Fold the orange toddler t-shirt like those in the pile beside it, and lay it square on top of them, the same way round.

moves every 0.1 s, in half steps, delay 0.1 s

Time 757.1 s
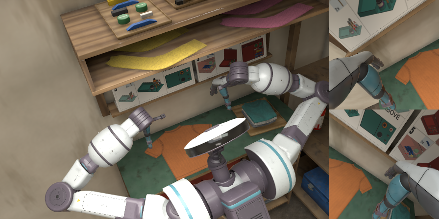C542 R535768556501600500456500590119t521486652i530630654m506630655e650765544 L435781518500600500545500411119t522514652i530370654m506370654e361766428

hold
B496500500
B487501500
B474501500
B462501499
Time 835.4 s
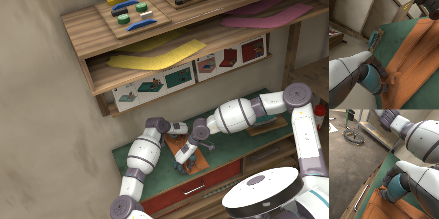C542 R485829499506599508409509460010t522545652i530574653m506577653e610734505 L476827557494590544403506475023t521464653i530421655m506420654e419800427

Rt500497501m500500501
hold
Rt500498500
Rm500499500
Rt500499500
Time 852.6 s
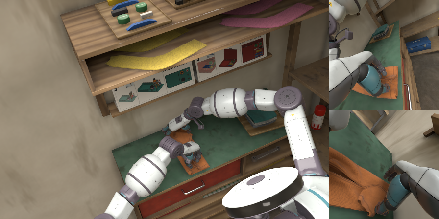C542 R475824557497595531401501488091t521502653i530614655m506614655e603740508 L492826508501600501438502422028t521466653i530418654m506418654e402796404

R511488502494502502500t500511500i500489500m500489500 L487484492
R513490501494502502500t500510500i500489500m500489500 L486484490
R514492503494504502500t500510500i500489500m500489500 L484486491
R514490503494504502500t500509500i500489500m500488500 L483488490
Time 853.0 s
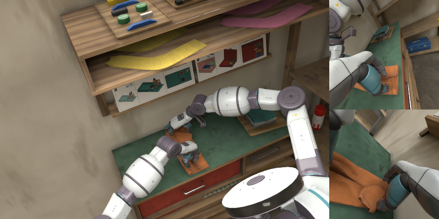C542 R478822557496596528401499490065t521514653i530600655m506600655e607741508 L489823506502600501438502422028t521466653i530418654m506418654e400794402

R514492503494504502500t500509500i500489500m500488500 L482490488500502500500
R517494503494504502500t500509500i500494500m500494500 L480492485502504499500
R517494503494504502500t500509500i500494500m500495500 L478494486503504498500
R517494503491506501500t500502499i500496499m500497499 L477494484505506497500
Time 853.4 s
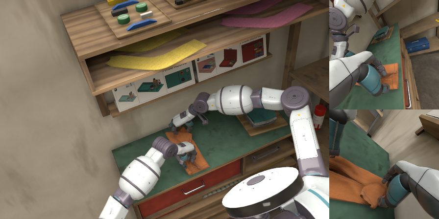C542 R481820558496597524400497493043t521525654i530589655m506588655e610741508 L485821503502600502436503423028t521466653i530418654m506418654e398794398

R518496505491506501500t501512497i500488498m500493498 L476494483505506497500e485498464
R518496505491506501500t500501500i500499500m500499500 L474494484505506494500
R519496504491506501500t500505500i500498500m500499500 L473494485505506494500
R519498504491508501500t500497501i500505501m500503501 L473496482504508495500
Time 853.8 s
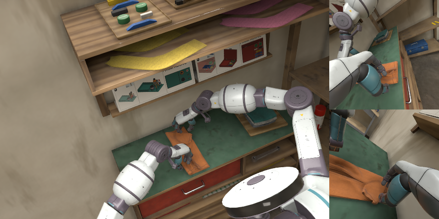C542 R485819558496598517400496497030t522532652i530582654m506584654e614742508 L480819500506600507433509426028t521466653i530418654m506418654e395794390

R518498505493508500500 L473496482505508497500
R515496504493506500500 L473498482507508495500
R517498503493506500500 L473496482505506494500
R518498505493506500500 L476498483504506495500
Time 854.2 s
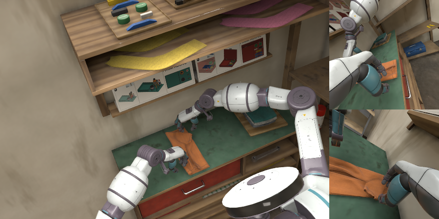C542 R488818559496599512400495503035t522530653i530586655m506586655e617742507 L474818496509599511429514431028t521466653i530418654m506418654e393796382

R518498505494504502500 L476500483503506498500
R515500504494504502500 L478498486503506498500
R511500502496504501500 L481500486502504496500
R506500501497502499500 L487502492
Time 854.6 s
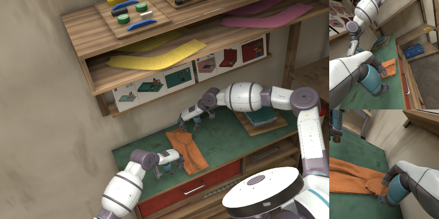C542 R492818559495600507400495507035t522530653i530586655m506586655e620743507 L469818493512598513427518434028t521466653i530418654m506418654e391797375

hold
hold
hold
hold
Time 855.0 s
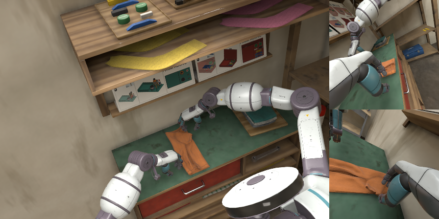C542 R492818559496600507400495507035t522530653i530586655m506586655e620743507 L468818492513598513427519434028t521466653i530418654m506418654e391798373

R495502496t500498500i500502500m500502500
R490504492499502498500t500495500i500505500m500504500
R489508491496502498500i500504500
R488508489
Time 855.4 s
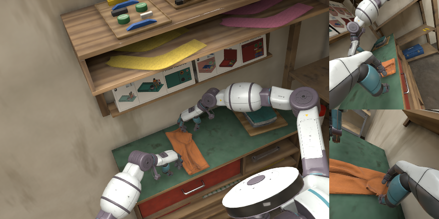C542 R491819558496600506400496508040t521528653i530589655m506589655e619743507 L468818492513598513427519434028t521466653i530418654m506418654e391798373

R488512489498500497500
R488514489497502495500
R489518491
R489520491498502497500 L500500500
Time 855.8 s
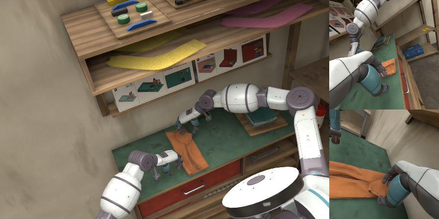C542 R489822556499600504400499509044t521526653i530590655m506590655e616742508 L468818492513598513427519434028t521466653i530418654m506418654e391798373

R492522491498502497500
R494522495496502498500
R496522498496500498500
R496522498498500497500
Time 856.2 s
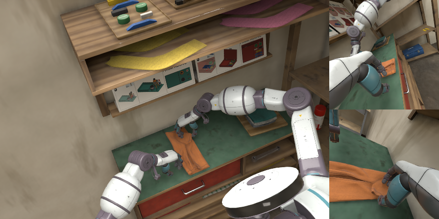C542 R487826554501600501401501511044t521526653i530590655m506590655e613743508 L468818492513598513427519434028t521466653i530418654m506418654e391798373

R496522498498502497500
R499518498
R500510500499500498500
hold
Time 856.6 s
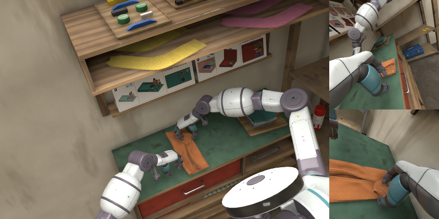C542 R487830554503600500401503511044t521526653i530590655m506590655e611745509 L468818492513598513427519434028t521466653i530418654m506418654e391798373

hold
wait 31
R497500499t500502500i500498500m500498500
R496502501t500505500i500495500m500495500
R496502501m500495500
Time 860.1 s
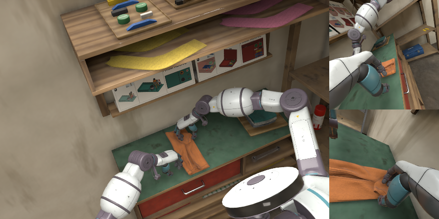C542 R486830554503600500401503511042t521526653i530589655m506589655e610745509 L468818492513598513427519434028t521466653i530418654m506418654e391798373

R496502501i500495500m500495500
R496500501t500503500i500495500m500495500
R496500501t500503500i500495500m500495500
R496500501i500495500m500495500
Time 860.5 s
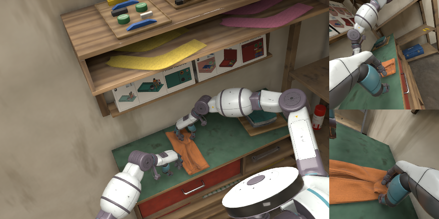C542 R485831554503600500401503511030t522531653i530582655m506582655e609745509 L468818492513598513427519434028t521466653i530418654m506418654e391798373

R494500502t500503500i500495500m500495500
R493500500t500503500i500495500m500495500
Rt500504500i500495500m500495500
R496500501t500504500i500494500m500495500
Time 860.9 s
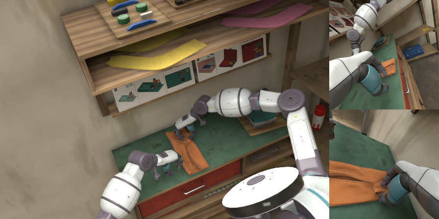C542 R484831554503600500401503511021t522534653i530576655m506576655e608745509 L468818492513598513427519434028t521466653i530418654m506418654e391798373

R496500501t500504500i500494500m500495500
R494502499t499504500i500494500m500494500
R493502500t499504500i500494500m500494500
Rt500504500i500494500m500494500
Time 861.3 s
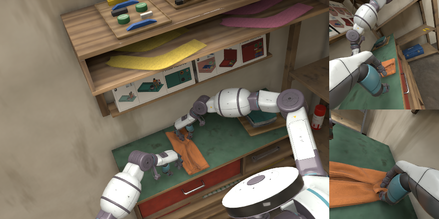C542 R483831554503600500401503511011t522538653i530570655m506570655e607746509 L468818492513598513427519434028t521466653i530418654m506418654e391798373

Rt500505500i500493499m500494499
Rt500505500i500493499m500494499
Rt500505500m500495500
R498500501t500506500
